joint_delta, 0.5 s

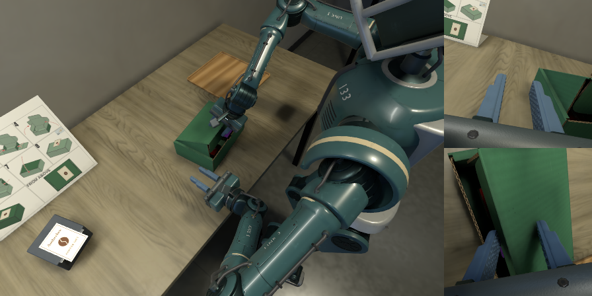R joints 99 2 -116 99 68 -67 14, 453 52 131, 43 2 -90, 90 0 43, 46. L joints 51 70 -113 129 -60 -69 125, 409 245 131, 98 -15 -10, -14 -99 5, 30. Torso joints 431. Base. Camera 123 562 863, 31 -49 -81, -86 -50 -2

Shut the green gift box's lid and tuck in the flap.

R490490487514468495535499 L500500500500501500499500 B500500500
